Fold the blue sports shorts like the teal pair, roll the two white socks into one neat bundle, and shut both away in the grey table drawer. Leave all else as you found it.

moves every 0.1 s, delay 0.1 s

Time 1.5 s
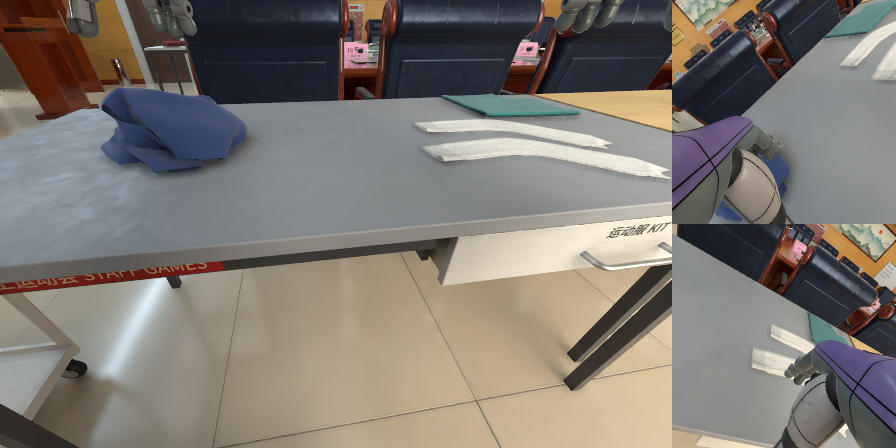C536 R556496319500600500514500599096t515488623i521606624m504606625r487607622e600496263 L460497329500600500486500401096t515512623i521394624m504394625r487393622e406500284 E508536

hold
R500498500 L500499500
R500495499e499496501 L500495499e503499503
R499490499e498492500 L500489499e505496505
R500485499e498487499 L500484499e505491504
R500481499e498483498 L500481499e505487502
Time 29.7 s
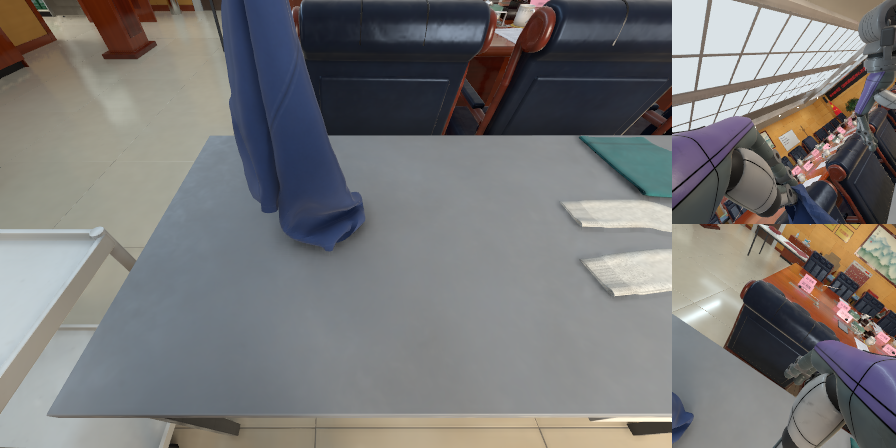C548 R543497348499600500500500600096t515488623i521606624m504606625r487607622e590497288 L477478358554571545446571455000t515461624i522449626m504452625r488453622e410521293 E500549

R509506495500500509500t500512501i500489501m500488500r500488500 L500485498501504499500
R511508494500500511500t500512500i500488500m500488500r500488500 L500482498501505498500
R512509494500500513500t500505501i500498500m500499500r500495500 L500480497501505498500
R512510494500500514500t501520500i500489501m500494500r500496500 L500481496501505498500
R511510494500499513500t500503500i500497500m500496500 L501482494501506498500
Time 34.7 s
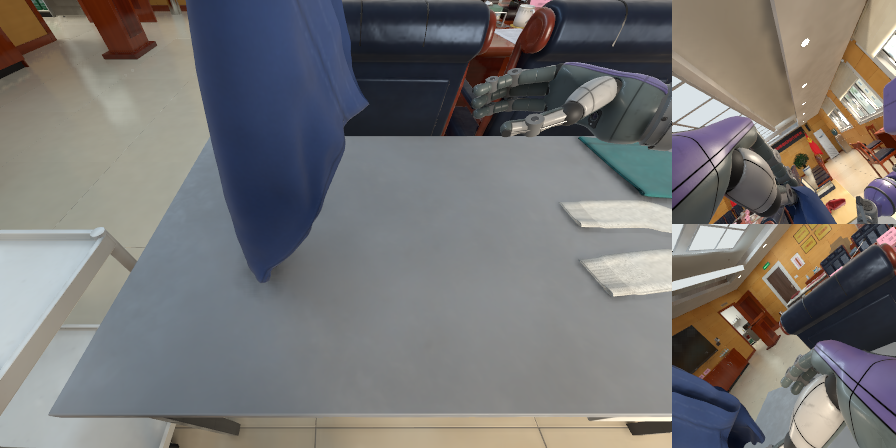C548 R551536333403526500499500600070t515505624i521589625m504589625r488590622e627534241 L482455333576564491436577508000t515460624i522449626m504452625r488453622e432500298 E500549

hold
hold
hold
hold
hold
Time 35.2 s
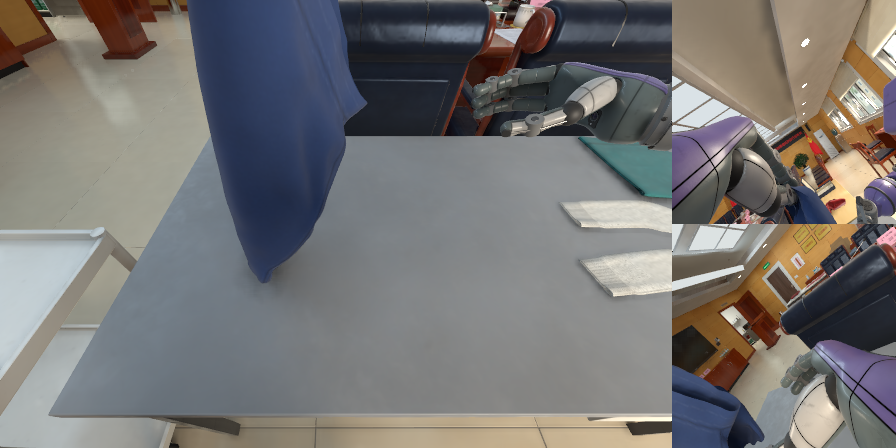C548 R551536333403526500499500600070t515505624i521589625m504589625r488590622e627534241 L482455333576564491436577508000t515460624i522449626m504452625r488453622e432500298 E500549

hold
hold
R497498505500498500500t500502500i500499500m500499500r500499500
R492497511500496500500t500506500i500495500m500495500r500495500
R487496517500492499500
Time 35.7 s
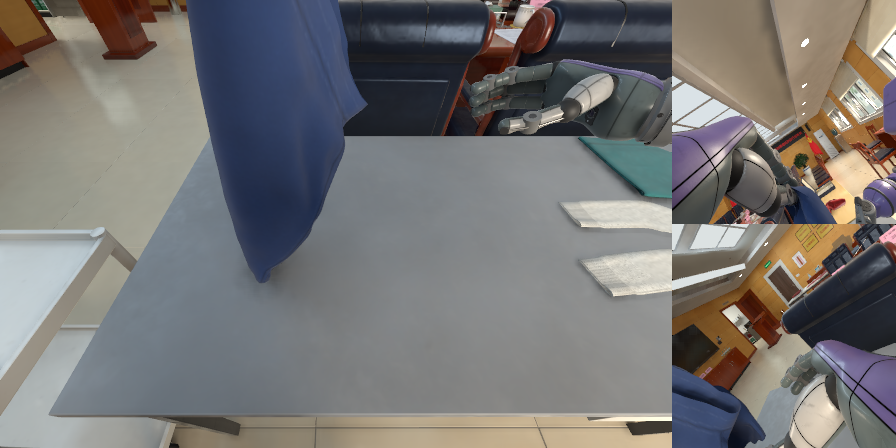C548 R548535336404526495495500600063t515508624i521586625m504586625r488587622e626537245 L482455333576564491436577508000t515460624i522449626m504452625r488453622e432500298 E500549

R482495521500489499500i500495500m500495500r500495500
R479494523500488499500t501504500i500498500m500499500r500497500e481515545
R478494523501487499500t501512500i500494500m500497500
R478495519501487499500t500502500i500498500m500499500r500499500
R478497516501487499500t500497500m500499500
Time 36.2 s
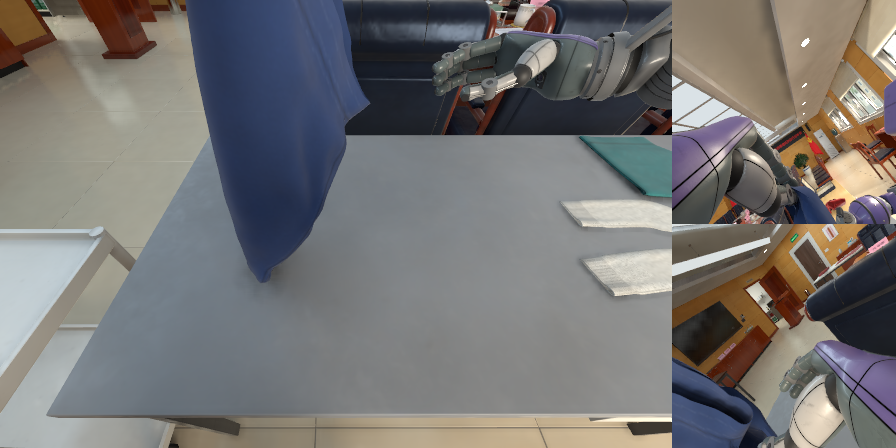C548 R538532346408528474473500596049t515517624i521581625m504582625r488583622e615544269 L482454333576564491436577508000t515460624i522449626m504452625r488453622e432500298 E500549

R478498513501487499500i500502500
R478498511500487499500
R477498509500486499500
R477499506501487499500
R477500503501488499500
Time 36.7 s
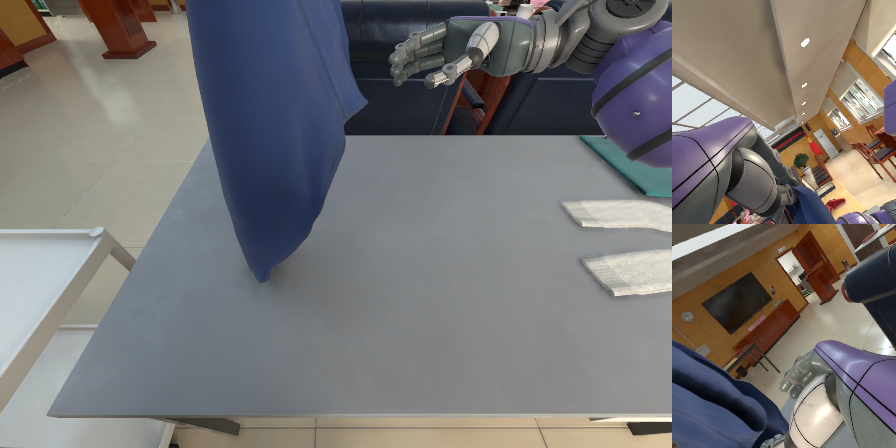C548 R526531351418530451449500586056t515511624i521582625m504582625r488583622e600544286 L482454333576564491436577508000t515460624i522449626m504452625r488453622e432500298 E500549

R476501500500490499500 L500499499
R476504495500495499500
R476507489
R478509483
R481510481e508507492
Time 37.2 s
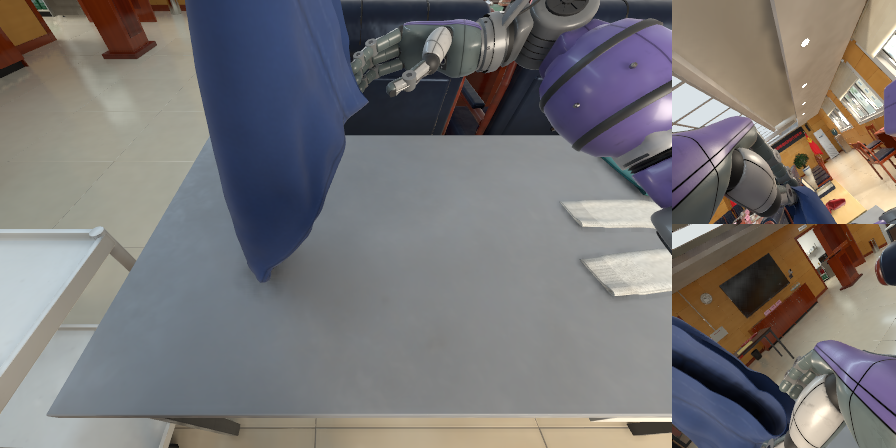C548 R513534346423531444441500581056t515511624i521582625m504582625r488583622e594546290 L482454333576564491436577508000t515460624i522449626m504452625r488453622e432500298 E500549

R486508484
R491506488
R496503494
hold
R500500500
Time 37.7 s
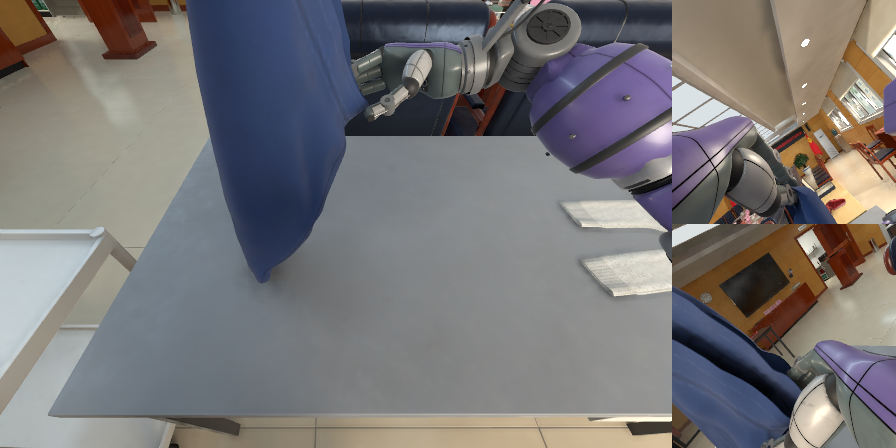C548 R509537341423531444441500581056t515511624i521582625m504582625r488583622e596548288 L482455333576564491436577508000t515460624i522449626m504452625r488453622e432500298 E500549

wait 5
Rt500502500i500498500m500498500r500498500
Rt500506500i500495500m500495500r500495500
R499500500m500495500r500495500
Rt500505500i500495500m500495500r500495500
Rt500504500i500495500m500495500r500495500
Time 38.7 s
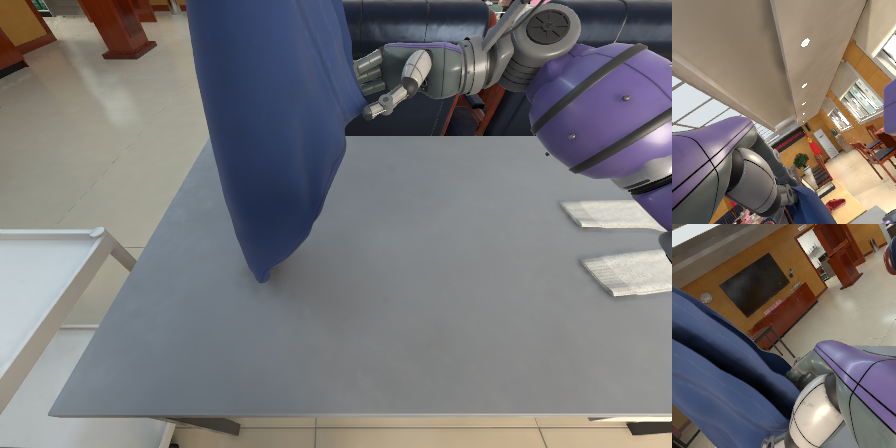C548 R509537341423531444441500581046t515517624i521577625m504577625r488578622e596548288 L482455333576564491436577508000t515460624i522449626m504452625r488453622e432500298 E500549

Rt500503500i500495500m500495500r500495500
Rt500503500i500495500m500495500r500495500
Rt500504500i500495500m500495500r500495500
Ri500495500m500495500r500495500
Rt500504500i500495500m500495500r500495500
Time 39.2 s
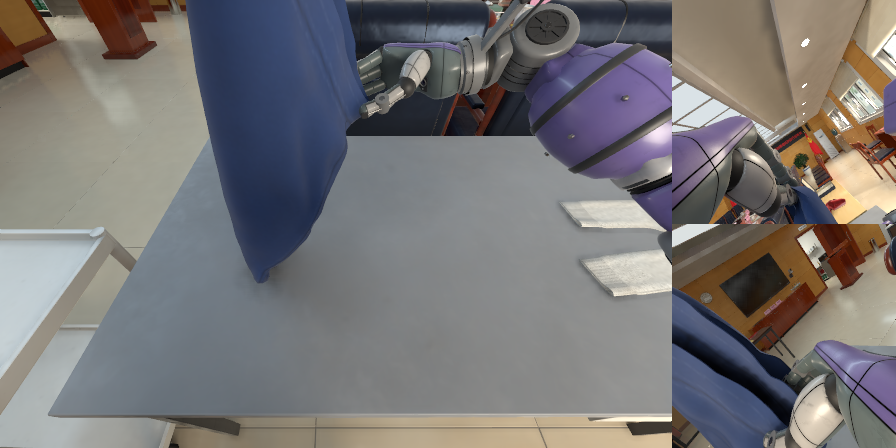C548 R509537341423531444441500581032t515522624i521569625m504569625r488570622e596548288 L482455333576564491436577508000t515460624i522449626m504452625r488453622e432500298 E500549

Rt500504500i500495500m500495500r500495500
Rt500504500i500495500m500495500r500495500
Rt500504500i500494500m500495500r500495500
Rt500504500i500494500m500494500r500495500
Rt500505500i500494500m500494500r500495500
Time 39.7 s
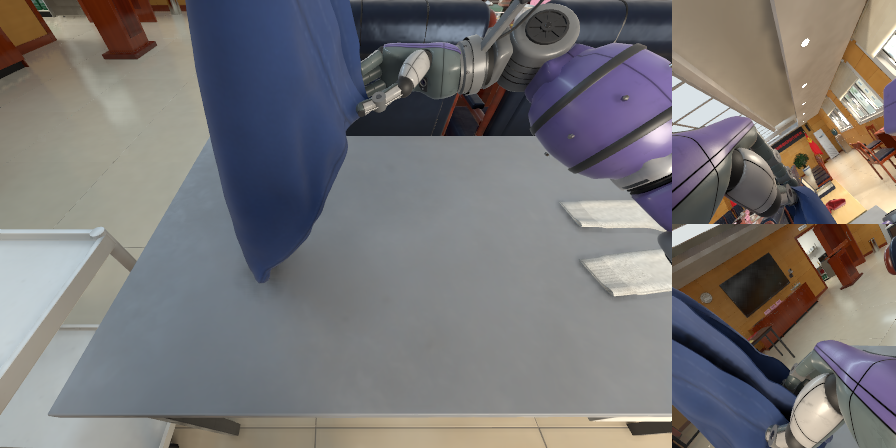C548 R509537341423531444441500581020t515527624i521562626m504562626r488563622e596548288 L482455333576564491436577508000t515460624i522449626m504452625r488453622e432500298 E500549

Rt499505500i500494500m500494500r500495500
Rt499505500i500494500m500494500r500495500
Rt500505500i500494500m500494500r500495500
Rt500505500i500493499m500494499r500495500
Rt500505500i500493499m500494500r500495500
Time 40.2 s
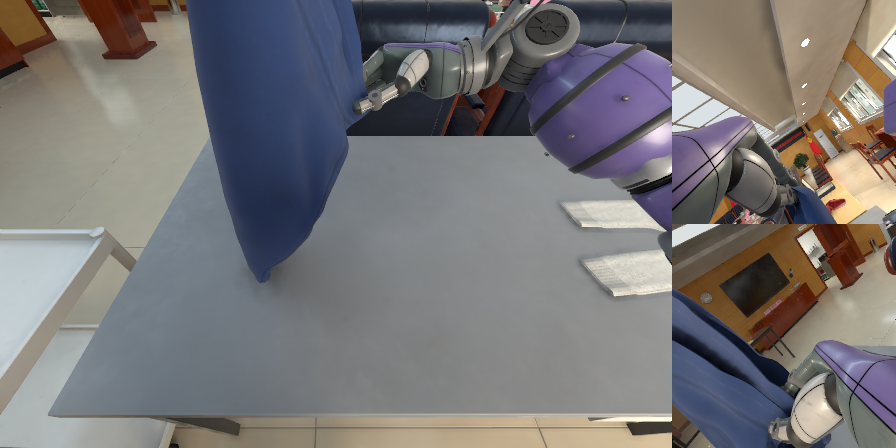C548 R509537341423531444441500581004t515534625i521553626m504553626r488555622e596548288 L482455333576564491436577508000t515460624i522449626m504452625r488453622e432500298 E500549

Rt500506500m500494500r500494500
Rt500507499r500494500
Rt501510497i499495498m500496498
Rt503528489i498485493m501491494
Rt506543478i497476487m501486491
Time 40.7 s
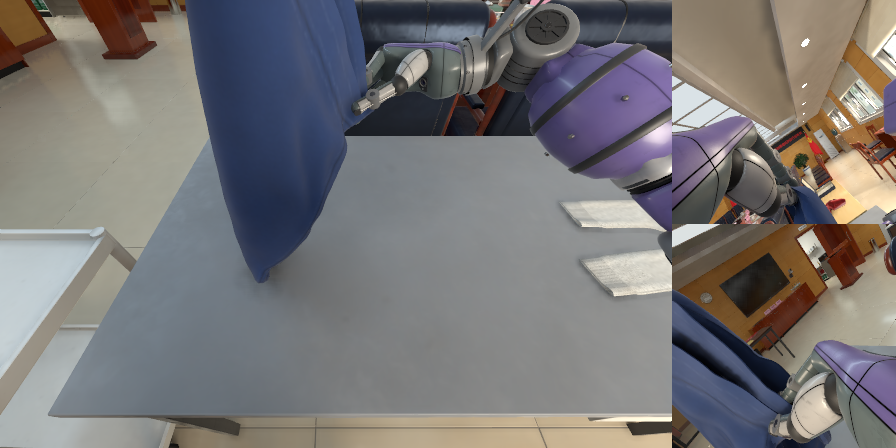C548 R509537341423531444441500581000t515534625i521548625m504549626r488547622e596548288 L482455333576564491436577508000t515460624i522449626m504452625r488453622e432500298 E500549

Rt507548472i496473485m502485491
Rm501485491
hold
hold
hold
R499500500
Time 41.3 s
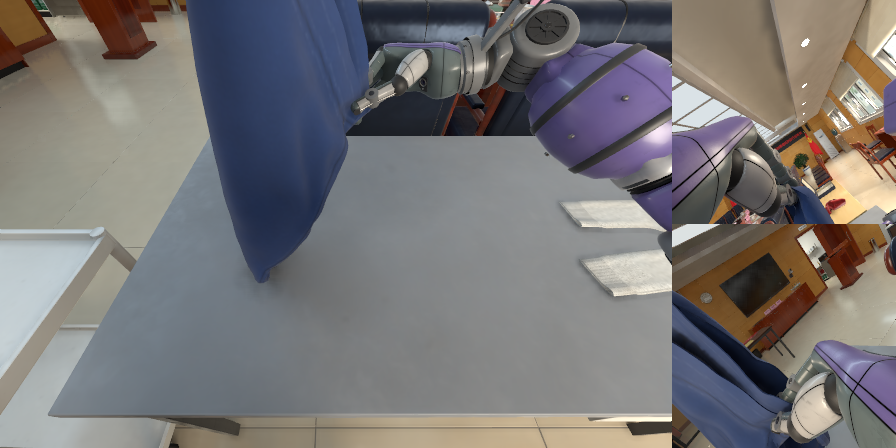C548 R509537341423531444441500581000t513536625i522548625m503548626r488547622e596548288 L482455333576564491436577508000t515460624i522449626m504452625r488453622e432500298 E500549

hold
hold
hold
hold
R499500500
hold
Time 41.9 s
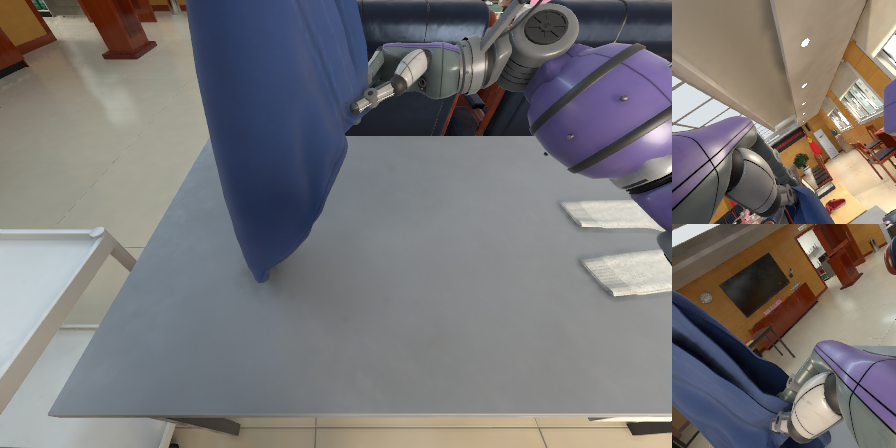C548 R508537341423531444441500581000t513536625i522548625m503548626r488547622e596548288 L482455333576564491436577508000t515460624i522449626m504452625r488453622e432500298 E500549

hold
hold
R499500499
hold
R499501500
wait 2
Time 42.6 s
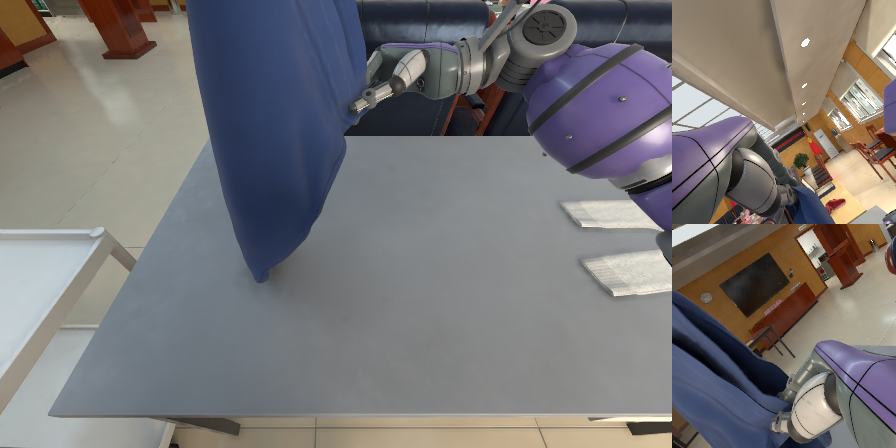C548 R508538341423531444441500581000t513536625i522548625m503548626r488547622e596548288 L482455333576564491436577508000t515460624i522449626m504452625r488453622e432500298 E500549

hold
hold
R505496499502500499500 L498501499501498501500
R510492498504501498500 L496502498502497502500
R517487497506503496500 L494504496503495504500
R523484496508504495500 L492506495503493505500
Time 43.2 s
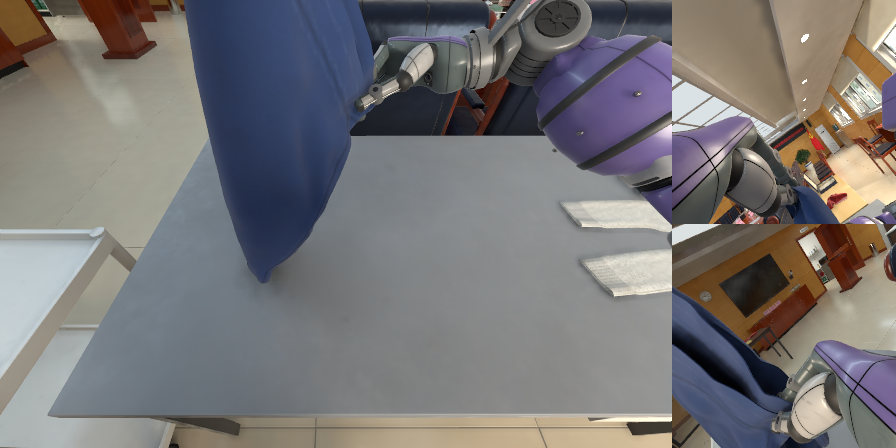C548 R513534341423538449444497582000t513536625i522548625m503548626r488547622e599546286 L480456332573568498432573507000t515460624i522449626m504452625r488453622e429502298 E500549

R525482494509504495500 L491506495504493506500
R525480493509504495500 L491506495505493506500
R524479493509504494500 L492507494505493506500e482505493
R522479492509504494500 L491508494505492506500
R521478491509504494500 L491507494505492506500
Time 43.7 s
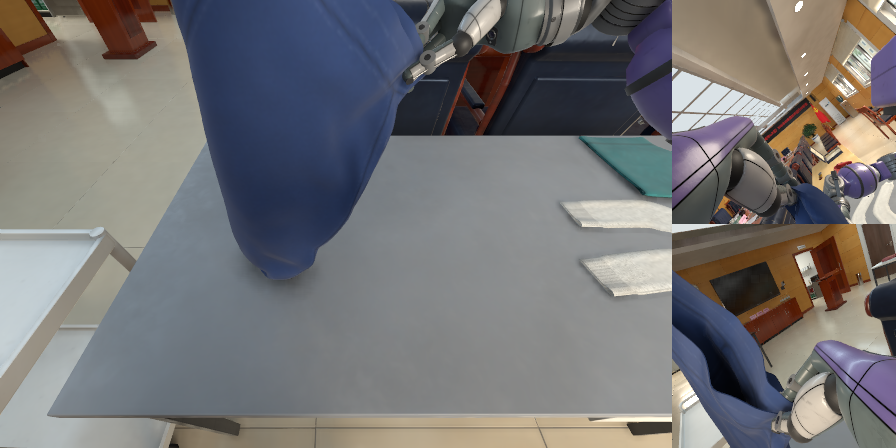C548 R525524338424552461449489585000t513537625i522548625m503548626r488547622e608539279 L476460330566574513425566503000t515460624i522449626m504452625r488453622e420505295 E500549

R520476490510504494500 L492507494504492506500
R519476490510504494500e514481485 L492508493505492506500
R517476489510504494500e512483486 L492509493505492507500
R515474488510505494500 L490511492504492507500
R514475488509506493500 L489513490503492507500
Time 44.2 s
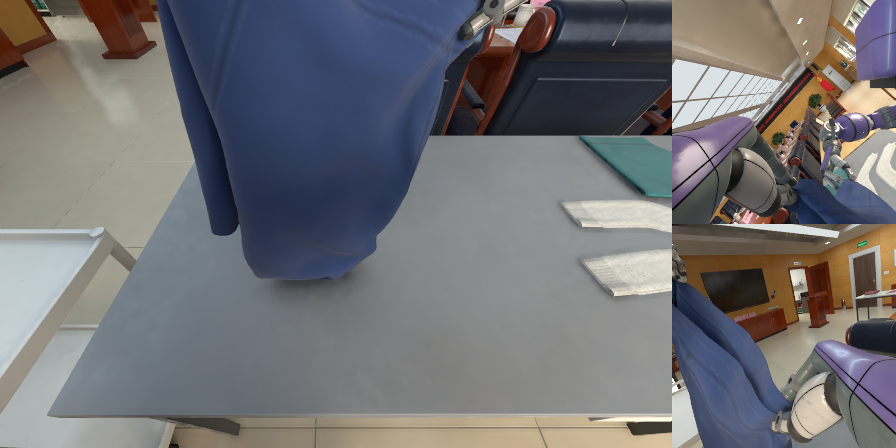C548 R536511332429568481455477586000t513537625i522548625m503548626r488547622e615530272 L470466327552580530417555495000t515460624i522449626m504452625r488453622e412508291 E500549

R513474487509507493500 L488515490503492508500
R512473486510507494500 L489515489503492508500
R511474485509506494500 L490514489503493507500
R510474485508506494500 L491514490502493507500
R508474484509506494500 L491515490502493507500
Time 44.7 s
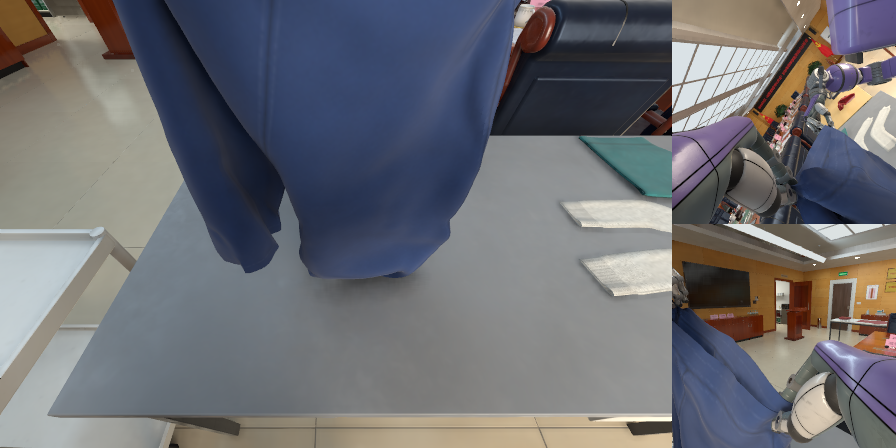C548 R542496325437578503463467587000t513537625i522548625m503548626r488547622e618522266 L463475322534584541411544485000t515460624i522449626m504452625r488453622e403512286 E500549

R507474484509506494500 L491515489503493507500
R506474484508506494500 L492515489503493506500
R505475484508506495500 L493514490502494506500
R504479486506505496500e501487494 L494512492501495505500
R503486490504503497500 L496508494501496504500
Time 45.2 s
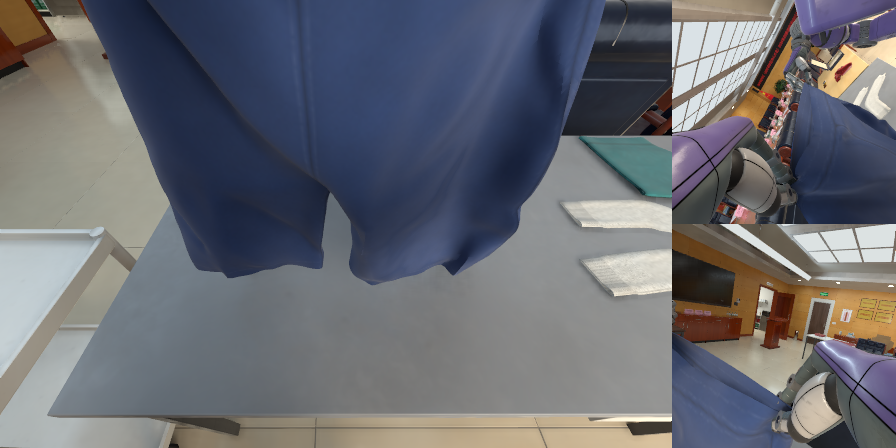C548 R545485318445582519468459586000t513537625i522548625m503548626r488547622e619515263 L460482317522585548409536477000t515460624i522449626m504452625r488453622e397515280 E500549

R502493495 L497504497
R501498500
R501500501500500500500 Lt506458474
hold
hold
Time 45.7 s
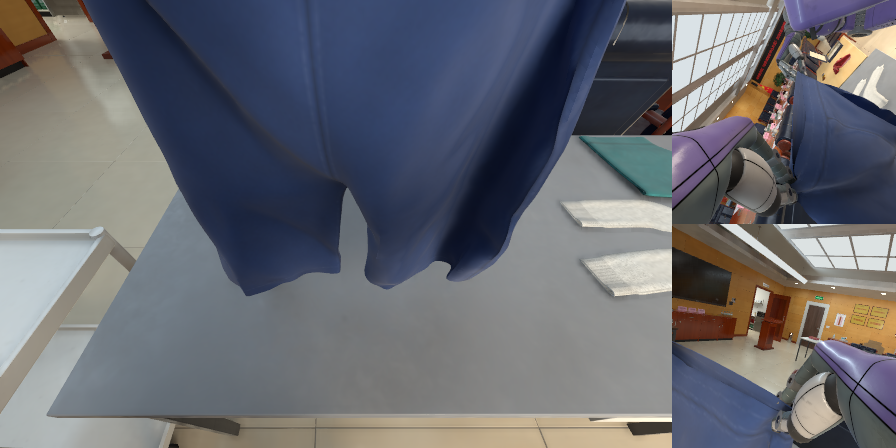C548 R545483316447582522469458585000t513537625i522548625m503548626r488547622e619513263 L459483316519585549409534476000t515460624i522449626m504452625r488453622e396515279 E500549

hold
R501500501
hold
hold
hold
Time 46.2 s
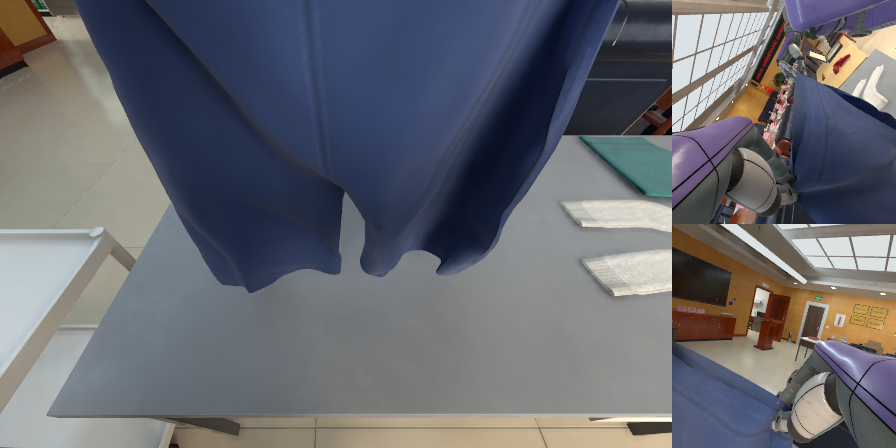C548 R545483316447582522469458585000t513537625i522548625m503548626r488547622e619513263 L459483316519585549409534476000t515460624i522449626m504452625r488453622e396515279 E500549

hold
hold
hold
hold
hold
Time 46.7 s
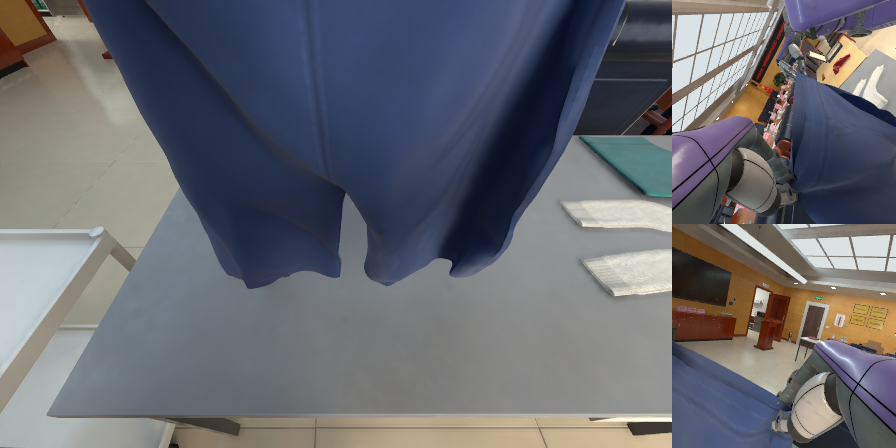C548 R545483316447582522469458585000t513537625i522548625m503548626r488547622e619513263 L459483316519585549409534476000t515460624i522449626m504452625r488453622e396515279 E500549

hold
hold
hold
hold
hold
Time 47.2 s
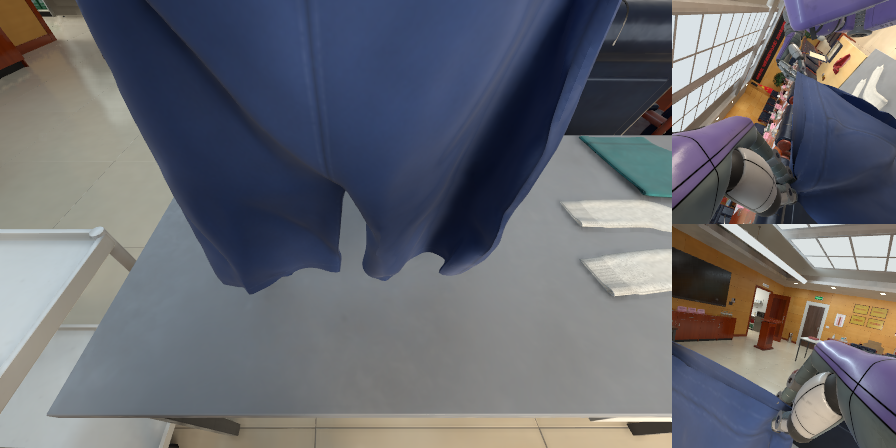C548 R545483316447582522469458585000t513537625i522548625m503548626r488547622e619513263 L459483316519585549409534476000t515460624i522449626m504452625r488453622e396515279 E500549

hold
hold
hold
hold
hold
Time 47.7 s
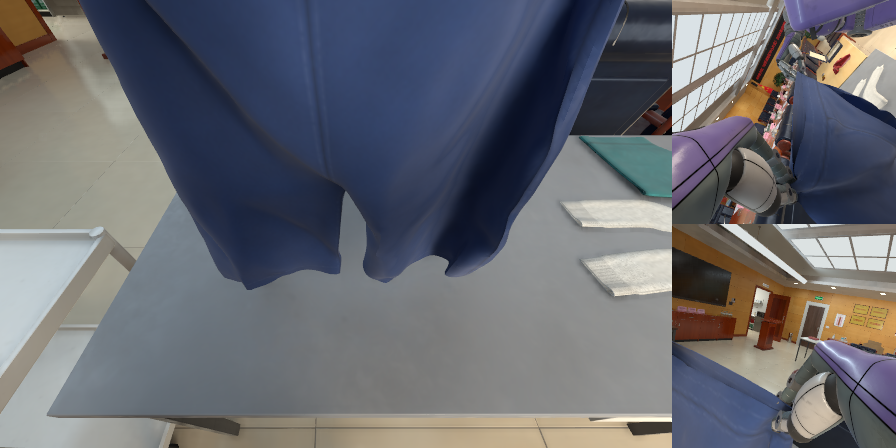C548 R545483316447582522469458585000t513537625i522548625m503548626r488547622e619513263 L459483316519585549409534476000t515460624i522449626m504452625r488453622e396515279 E500549

hold
hold
hold
hold
hold
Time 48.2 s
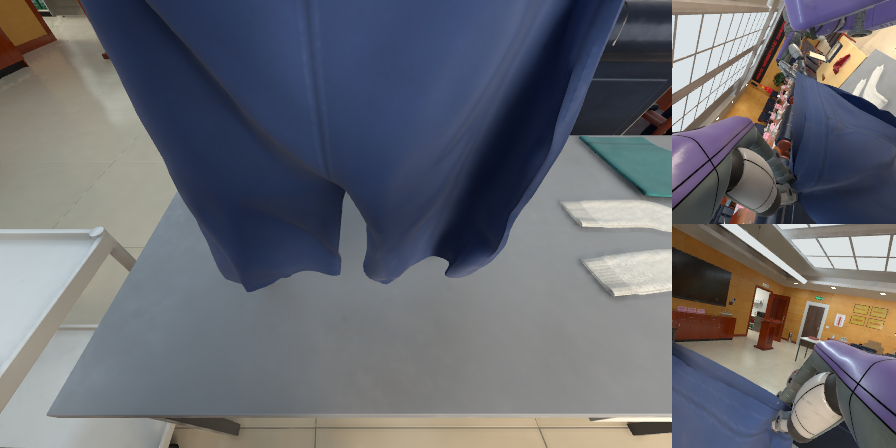C548 R545483316447582522469458585000t513537625i522548625m503548626r488547622e619513263 L459483316519585549409534476000t515460624i522449626m504452625r488453622e396515279 E500549

hold
hold
hold
hold
hold
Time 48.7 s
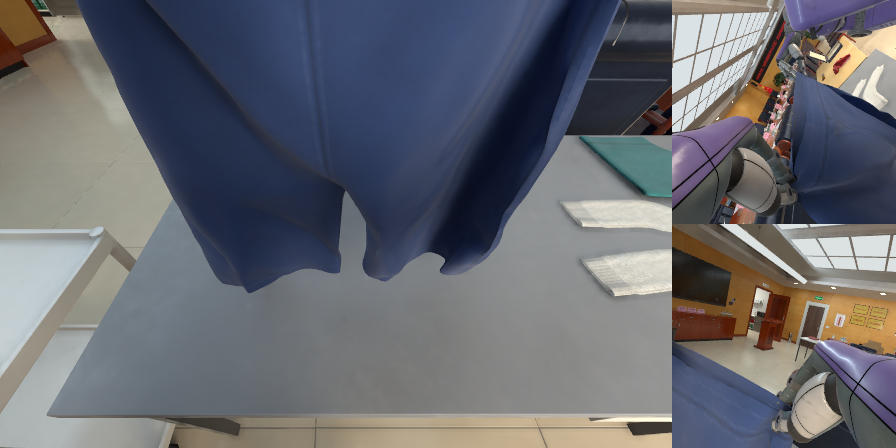C548 R545483316447582522469458585000t513537624i522548625m503548626r488547622e619513263 L459483316519585549409534476000t515460624i522449626m504452625r488453622e396515279 E500549

hold
hold
hold
hold
hold
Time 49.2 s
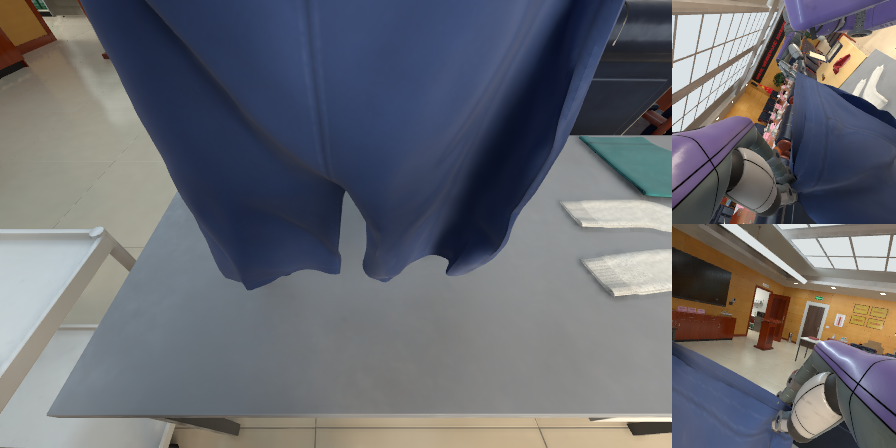C548 R545483316447582522469458585000t513537624i522548625m503548626r488547622e619513263 L459483316519585549409534476000t515460624i522449626m504452625r488453622e396515279 E500549

hold
hold
hold
hold
hold
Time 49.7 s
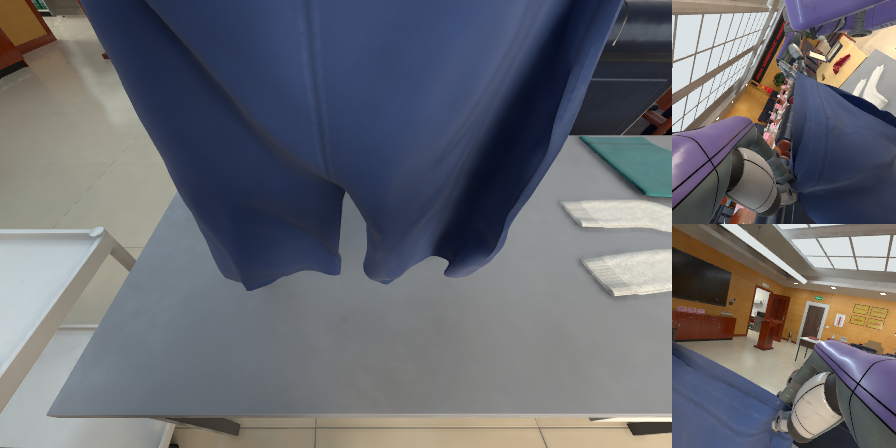C548 R545483316447582522469458585000t513537624i522548625m503548626r488547622e619513263 L459483316519585549409534476000t515460624i522449626m504452625r488453622e396515279 E500549

hold
hold
B497500500
B489500500
B477500500
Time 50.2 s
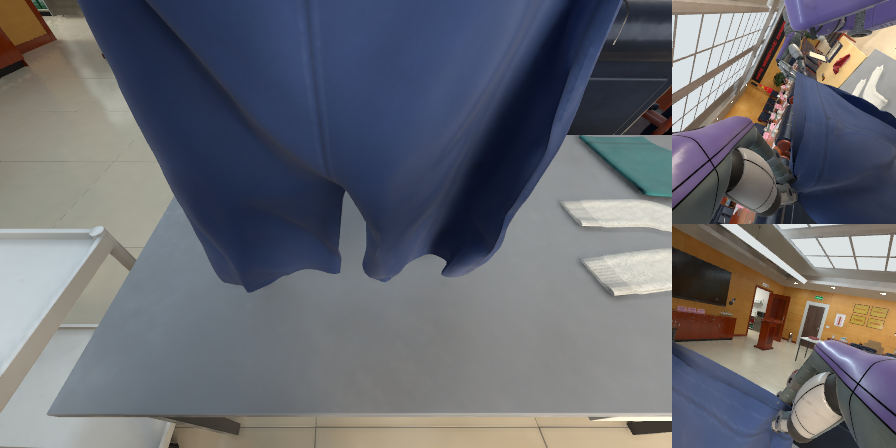C549 R545483317447582521469458585000t513537624i522548625m503548626r488547622e619513263 L459483316519585548409534476000t515460624i522449626m504452625r488453622e396515280 E500549

B465500500
B455500500
B446500501
B440500501
B437500501
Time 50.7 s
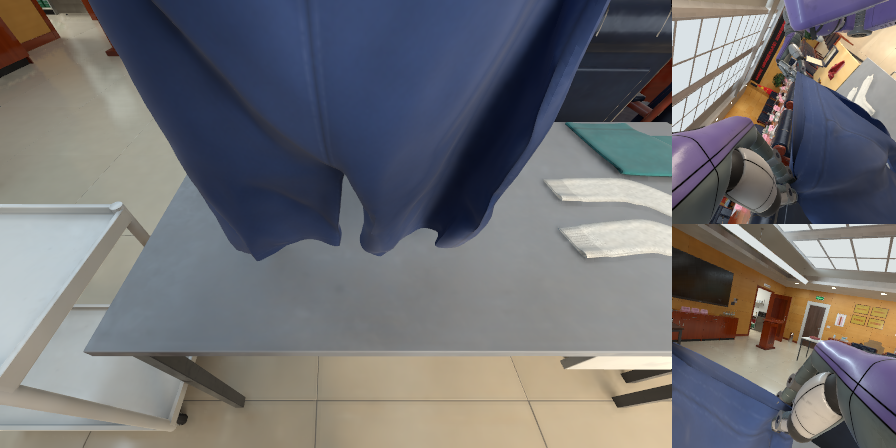C548 R545483316447582522469458585000t513537624i522548625m503548626r488547622e619513267 L459483316519585549409534476000t515460624i522449626m504452625r488453622e396515283 E500549

B438500500
B440500500
B445500500
B453500501
B461500501
